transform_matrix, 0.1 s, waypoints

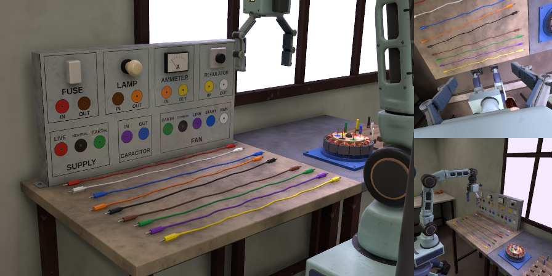R 429 -52 322, 0 0 -100, 0 -100 0, 138. Base. Camera -421 831 504, 74 -62 -28, -64 -77 2
matrix: 1.000 0.000 -0.001 0.429 0.000 -1.000 0.000 -0.052 -0.001 0.000 -1.000 0.322; gripper: 0.138
base: 0.000 0.000 0.000

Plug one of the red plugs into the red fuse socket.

matrix: 1.000 0.000 0.000 0.429 0.000 -1.000 0.000 -0.051 0.000 0.000 -1.000 0.296
